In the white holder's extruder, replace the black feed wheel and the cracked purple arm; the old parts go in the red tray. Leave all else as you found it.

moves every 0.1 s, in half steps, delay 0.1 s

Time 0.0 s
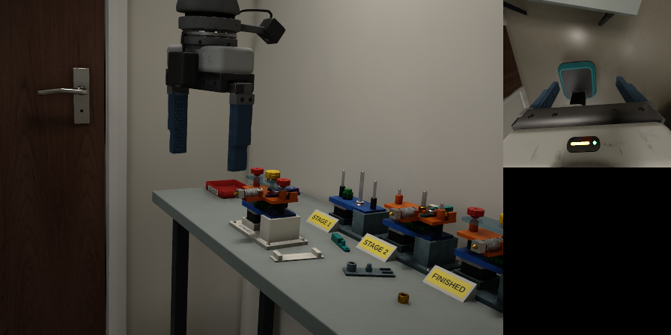C512 R488530409501600500564499423110e412423387

hold
B502500500
B508500500
B517500500
B525500500
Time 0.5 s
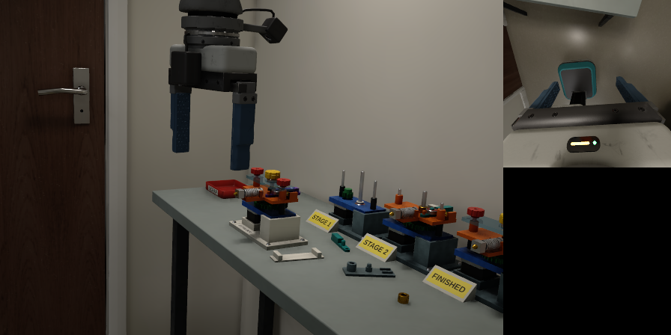C512 R490530411501600500564499423110e413423387

B532500500
B538500500
B544500500
B549500500
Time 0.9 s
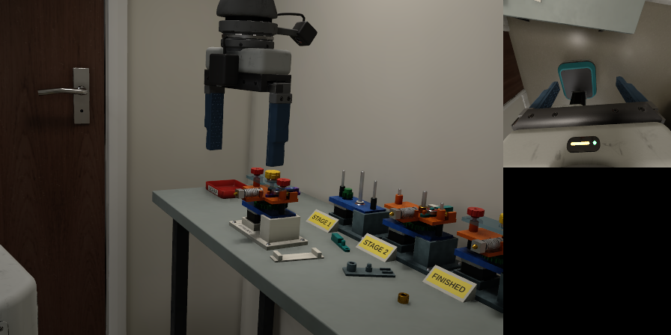C512 R501530420501600500564499423110e423423396

B552500500
B554500500
B554500499
B552500499
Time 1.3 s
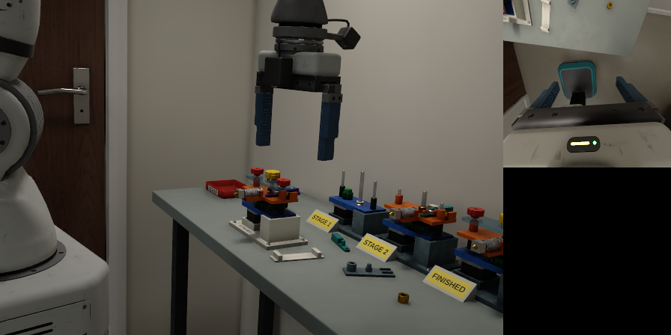C512 R518530434501600500564499423110e440423409

B549500499
B545500499
B540500499
B533500499
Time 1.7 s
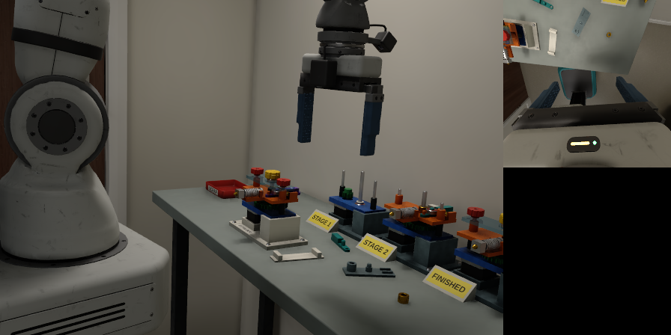C512 R533531447501600500564499423110e456423423

B525500499
B517500499
B509500499
hold
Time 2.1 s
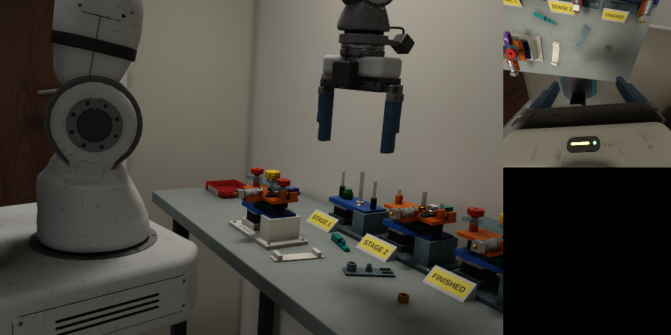C512 R541531453501600500564499423110e464423430

hold
hold
hold
R489504524500522500500 B500500500
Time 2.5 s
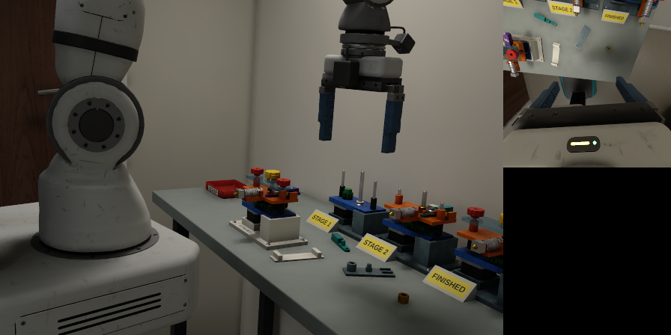C512 R541530453501600500564499423110e465423430

R477508549500548500460
R465512574500574500460
R459516588500590500460
R455518598500598500460
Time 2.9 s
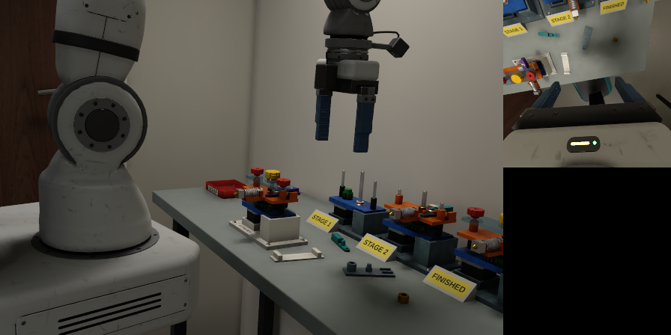C512 R535532464501600500530499405101e464423432

R453518602500600500460
R452518601500602500460
R452518601501602501460
R453518602503602500464
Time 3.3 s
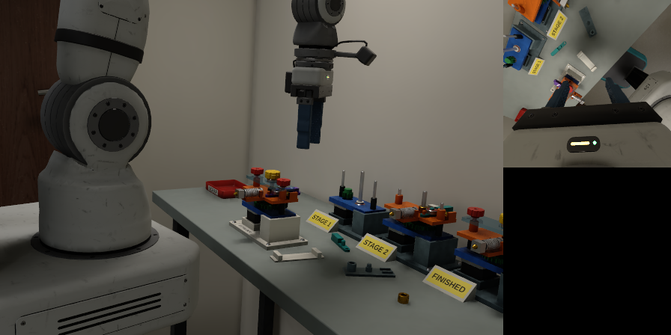C512 R525536485501600499459499409065e466424437

R455518603501602499500
R453518602500602500500
R453518602500602500500
R455518601501600499500
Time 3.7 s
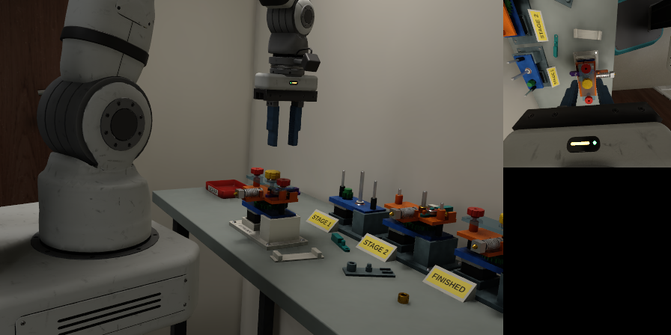C512 R515540507500600499408500461034e469426447

R455520595501596499500
R465524577503578500500
R476528553501554501500
R489518527501528501500
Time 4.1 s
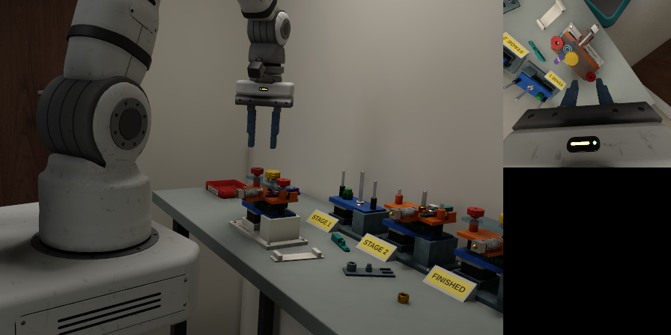C512 R507545524500600500402500521034e470429459

R497506508
hold
hold
R499506499
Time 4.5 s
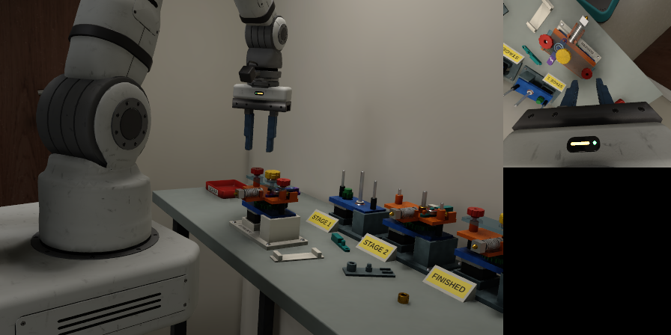C512 R506546526500600500404500529034e471431462

R497512494
R497524494499500499500
R500536497
R500544500
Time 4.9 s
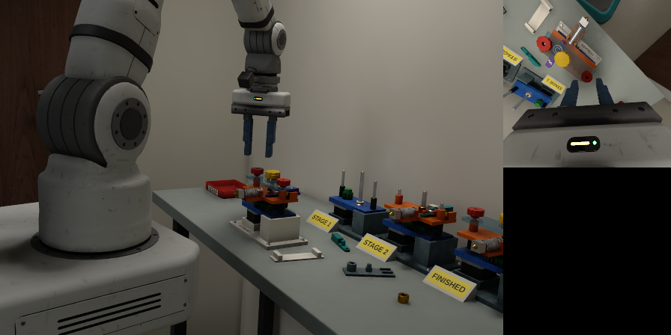C512 R506550526500600500404500529034e472431463

R500542500
R500528500
R500514500
hold
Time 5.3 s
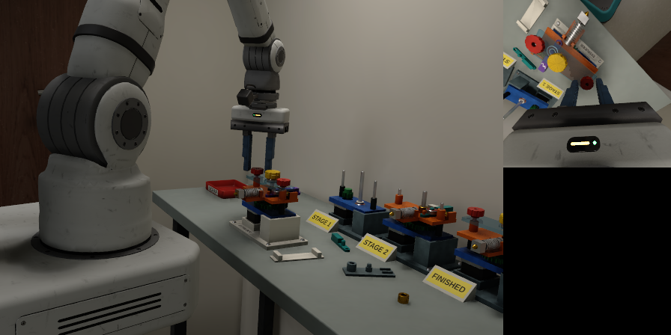C512 R506557526500600499404500529034e474434468

hold
R500500500500500500466
hold
hold
hold
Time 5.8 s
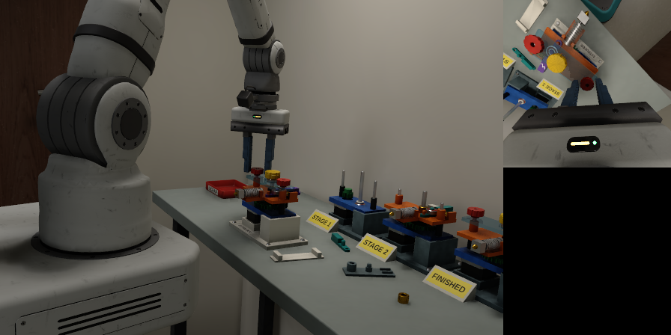C512 R506558526500600499404500529028e474434468

hold
hold
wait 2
R500498500501454501500
R500498500501408501500
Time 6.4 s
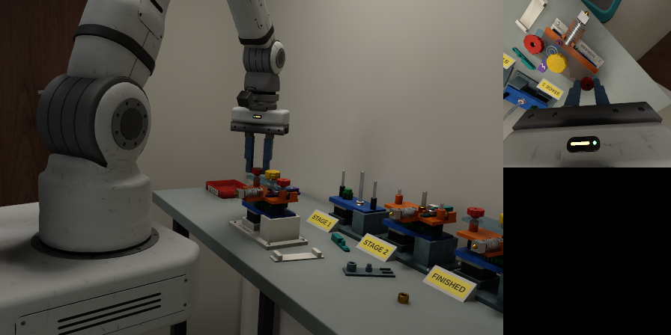C512 R506558526500600499403500526024e474434468

R500498500501386501500
R500500500501384501500
R500500500501384501500
R500500500501386501500
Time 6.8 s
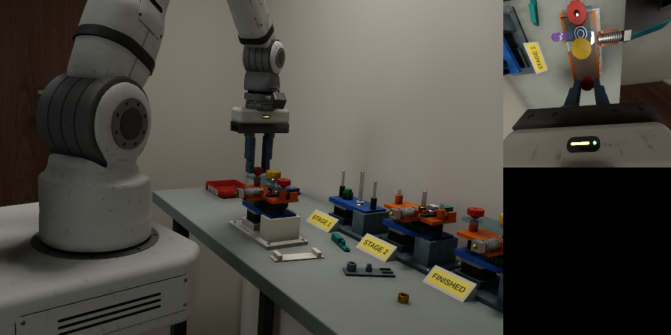C512 R506558526500600500415500447024e474434468

R500498500500386500500
R500498500500384500500
R500498500500384500500
R500498500500384500500
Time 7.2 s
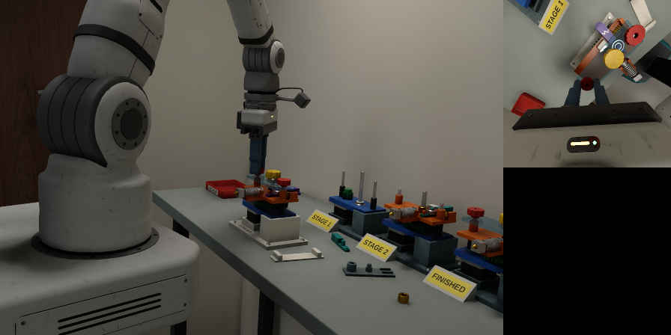C512 R506558526501600500482500402024e474434468

R500498500500384500500
R500498500499384501500
R500498500499384501500
R500498500500386500500
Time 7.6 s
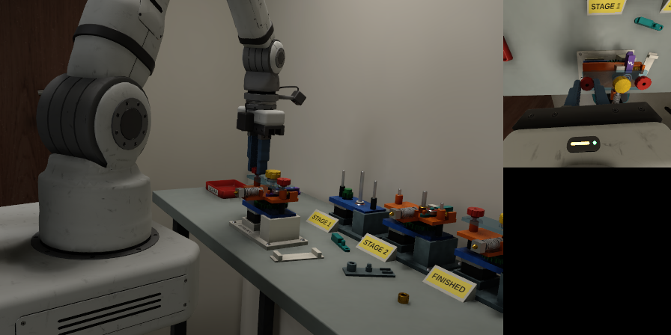C512 R506558526500600500561500421024e474434468

R500498500500386500500
R500498500500384500500
R501498501500384500500
R500498500500384500500
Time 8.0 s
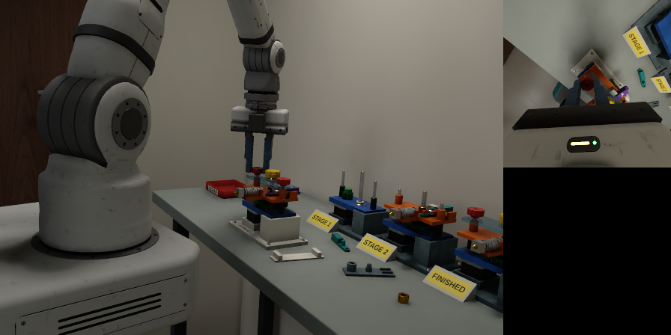C512 R506558526500600500600500492024e474434468

R499498501500384500500
R499498501500384500500
R500498500501384501500
R500498500501384501500
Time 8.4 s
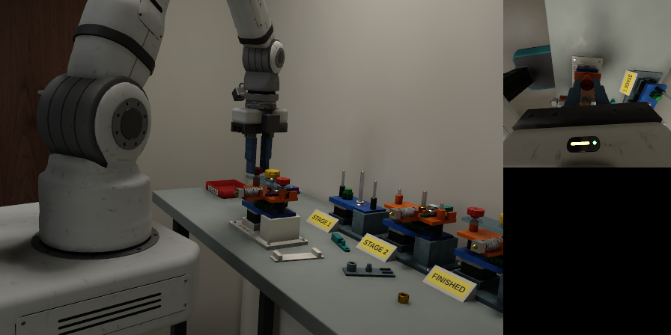C512 R506558526501600500572500569024e474434468

R499498501501386501500
R499498501500386500500
R499498501500384500500
R500498500499384501500
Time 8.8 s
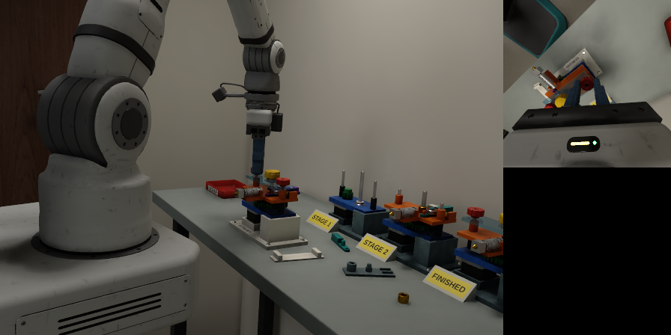C512 R506558526501600500498500600024e474434468

R500498500499384501500
R499498499500392500500
R499498499500432500500
R499498499500474500500
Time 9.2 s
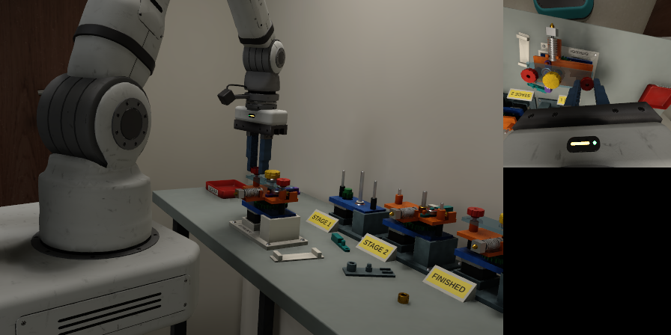C512 R506558526501600500428500569024e474434468

R500498500
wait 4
R500496500
hold
hold
hold
R499496499500500500510
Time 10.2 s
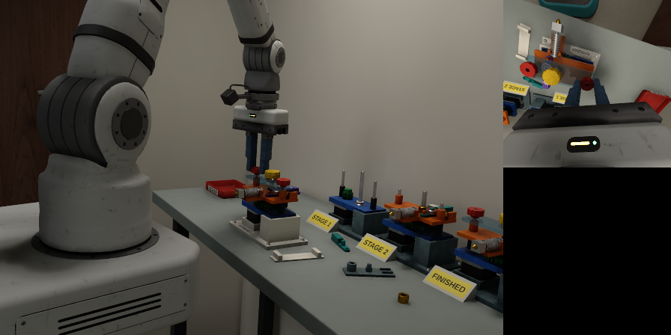C512 R506558526500600500425500566024e474434468

R499496499500500500508
hold
R500500500
R500502500497526500500
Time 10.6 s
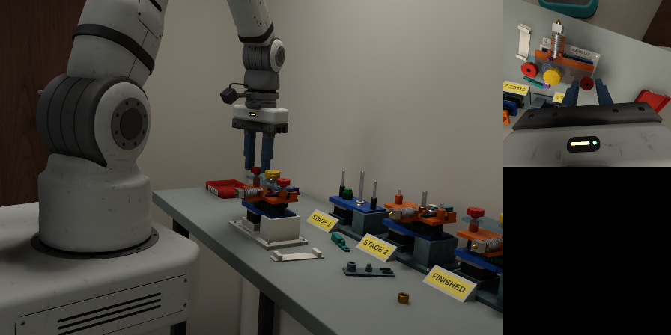C512 R506557526500600501425500566032e474434467

R500500500497574500500
R500500500500608500500
R500500500501620499500
R500500500499624499500
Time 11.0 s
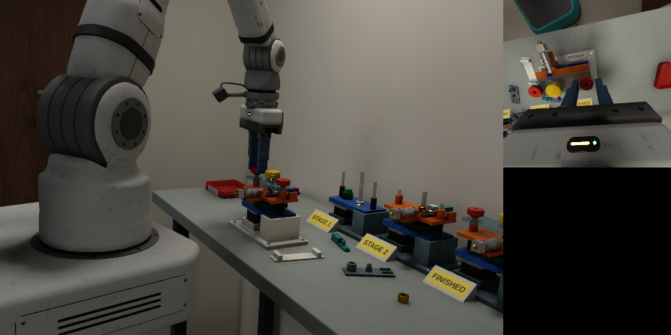C512 R506557526500600500471500596032e474434468

R500500500499624499500
R500500500499624499500
R499498499500624500500
R500498500500624500500
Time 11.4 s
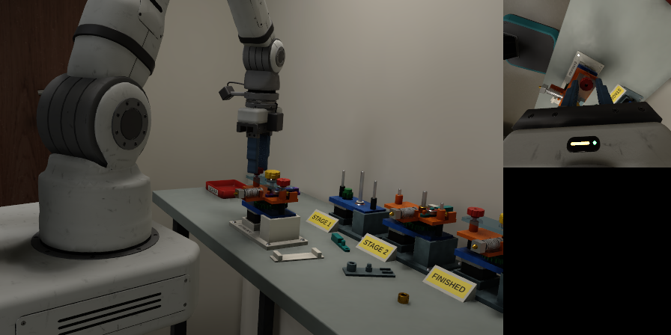C512 R506557526500600500557500582032e474434468

R500500500499622499500
R500500500499622499500
R500500500500624497500
R500500500501624499500
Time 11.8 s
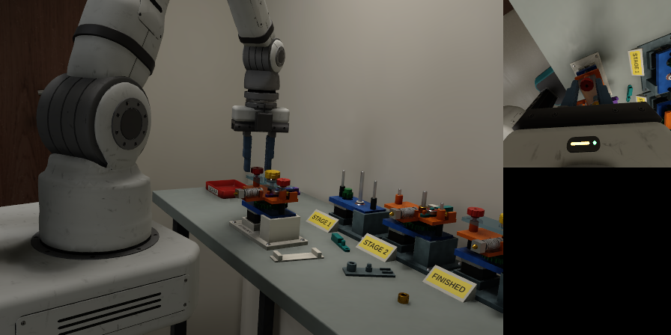C512 R506557526500600500600500507032e474434468

R500500500500624500500
R500500500500624500500
R500500500500622500500
R499500499500622500500
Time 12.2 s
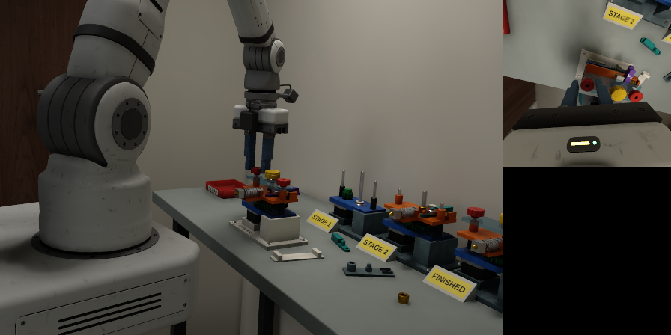C512 R506557526500600500568500426032e474434468

R500498500499624499500
R500498500499624499500
R500500500500624500500
R500500500500622500500
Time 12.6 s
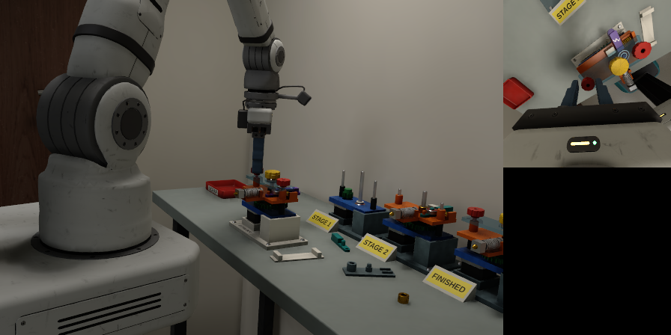C512 R506557526500600500485500401032e474434468

R500500500499622499500
R500500500500596497468
R499500499501550499500
hold
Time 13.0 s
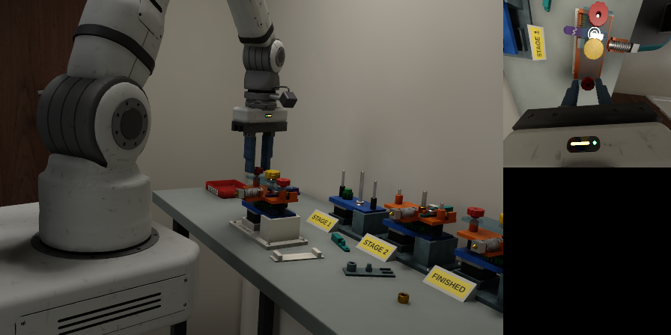C512 R506557526501600500421500438027e474434468

hold
hold
hold
R500498500500474500500
R500498500500426500500
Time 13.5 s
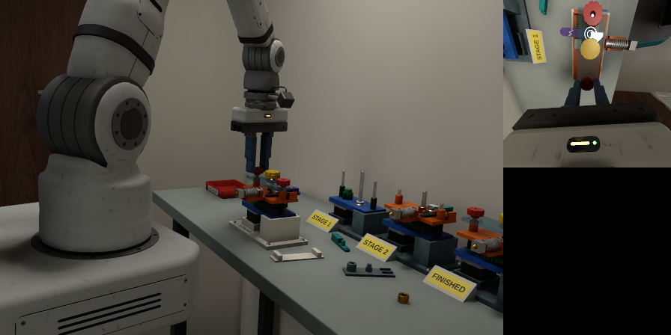C512 R506557526501600500420501440024e474434468

R500498500500390500500
R500498500499378501500
R500498500499376501500
R500498500500376503500
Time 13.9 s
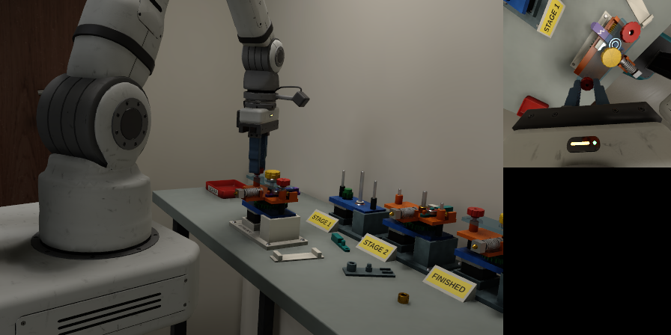C512 R506557526501600500476500403024e474434468

R500498500501378501500
R500500500500378500500
R500500500500376500500
R500498500500376500500
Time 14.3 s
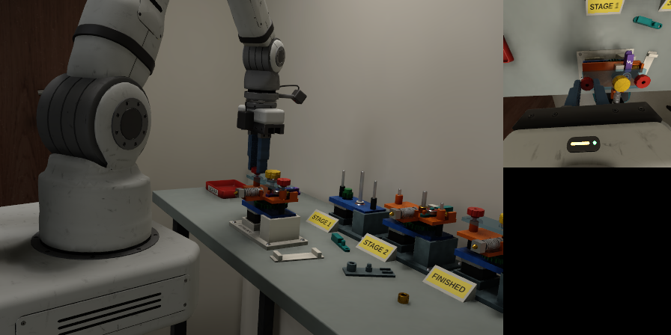C512 R506557526500600500560500420024e474434468

R500498500499376501500
R500498500499376501500
R500498500500376500500
R500498500500376500500
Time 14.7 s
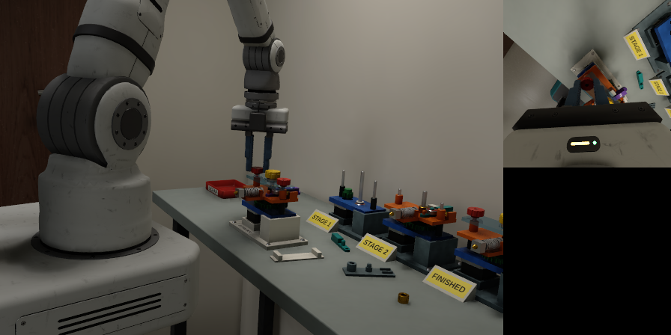C512 R506557526500600500600500497024e474434468

R500498500500376500500
R500498500499378501500
R500498500500378500500
R500498500500376500500
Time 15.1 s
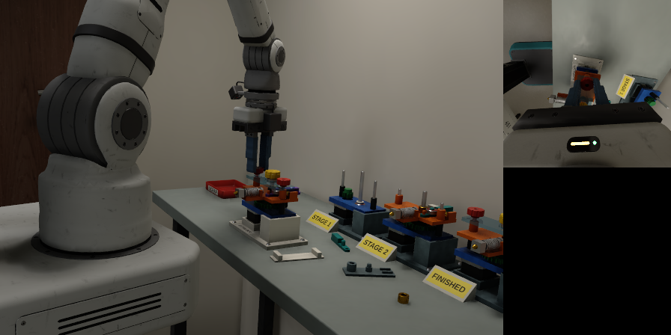C512 R506557526500600500565500576024e474434467

R500498500500376500500
R500498500499376501500
R500498500500376500500
R500498500500376500500
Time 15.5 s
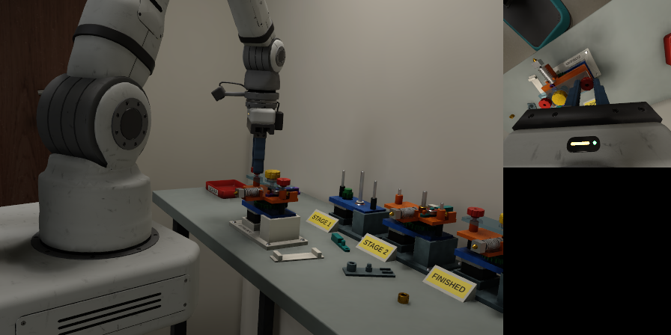C512 R506557526500600500481500598024e474434467

R500498500500404500500
R500498500500452500500
R500498500500486500500
hold
